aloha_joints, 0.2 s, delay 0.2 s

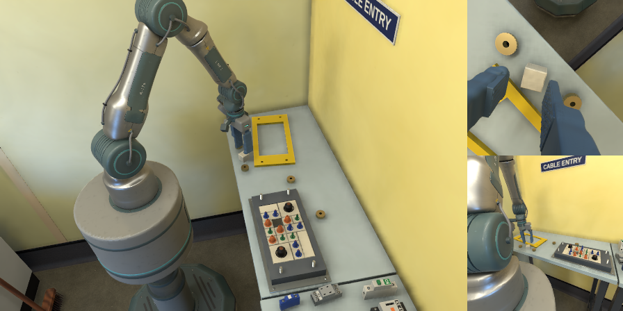R joints -12 30 125 -1 25 3, 456 92 69, 0 0 -100, -17 98 -1, 42. Torso joints 234. Base. Camera 40 -889 973, 27 69 -67, 89 -45 -11
[-0.214, 0.526, 2.180, -0.012, 0.429, 0.049, 0.47, 0.234, 0.000, 0.000, 0.000]

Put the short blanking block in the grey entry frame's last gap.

[-0.219, 0.540, 2.177, 0.002, 0.414, 0.041, 0.47, 0.234, 0.000, 0.000, 0.000]
